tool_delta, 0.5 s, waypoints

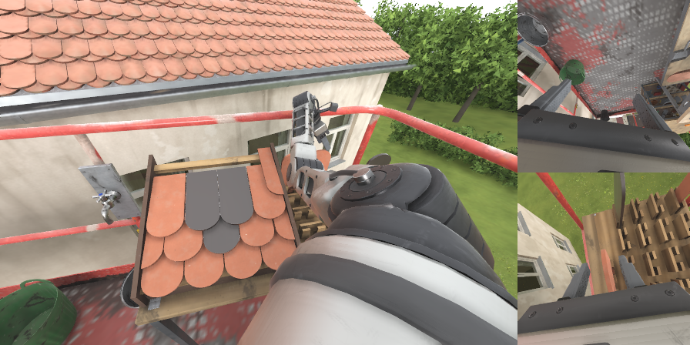R 271 340 646, 56 82 11, 20 0 -98, 52. L -515 190 -232, -38 93 -2, -27 -13 -95, 110. Base. Head -53 37. Camera 592, 0 61 80, 100 0 0

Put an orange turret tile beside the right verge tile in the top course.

R467500547500500500500 B500500500 E501500
